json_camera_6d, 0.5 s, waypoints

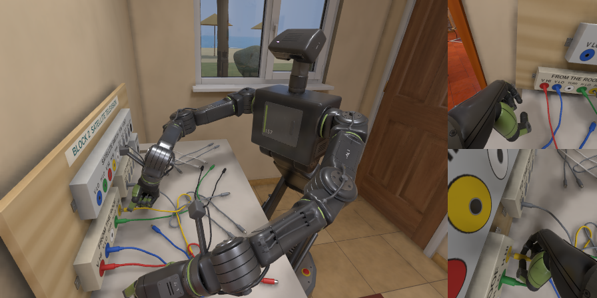R -298 200 715, -46 88 -14, -12 9 99, 1, tips 15 35 106, 19 57 109, 7 46 62, -10 43 56, -22 42 51. L -148 272 468, -37 43 83, 84 -22 49, 10, tips 17 -29 106, 17 -65 107, 6 -43 74, -10 -40 66, -21 -39 60. Base. Camera 574, 3 -89 -45
{"right": {"position": [-0.298, 0.200, 0.715], "rotation": [-0.882, -0.468, -0.059, -0.116, 0.093, 0.989], "gripper": 0.001, "thumb": [0.015, 0.035, 0.106], "index": [0.019, 0.057, 0.109], "middle": [0.007, 0.046, 0.062], "ring": [-0.010, 0.043, 0.056], "little": [-0.022, 0.042, 0.051]}, "left": {"position": [-0.148, 0.272, 0.468], "rotation": [-0.390, -0.878, 0.279, 0.845, -0.220, 0.488], "gripper": 0.010, "thumb": [0.017, -0.029, 0.106], "index": [0.017, -0.065, 0.107], "middle": [0.006, -0.043, 0.074], "ring": [-0.010, -0.040, 0.066], "little": [-0.021, -0.039, 0.060]}, "base": [0.000, 0.000, 0.000]}

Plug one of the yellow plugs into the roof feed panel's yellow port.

{"right": {"position": [-0.307, 0.200, 0.713], "rotation": [-0.879, -0.474, -0.061, -0.120, 0.096, 0.988], "gripper": 0.000, "thumb": [0.018, 0.044, 0.102], "index": [0.020, 0.046, 0.103], "middle": [0.007, 0.046, 0.062], "ring": [-0.011, 0.043, 0.055], "little": [-0.021, 0.042, 0.051]}, "left": {"position": [-0.148, 0.272, 0.468], "rotation": [-0.390, -0.877, 0.279, 0.845, -0.220, 0.488], "gripper": 0.010, "thumb": [0.017, -0.029, 0.106], "index": [0.017, -0.065, 0.107], "middle": [0.006, -0.043, 0.075], "ring": [-0.010, -0.040, 0.066], "little": [-0.021, -0.039, 0.059]}, "base": [0.000, 0.000, 0.000]}
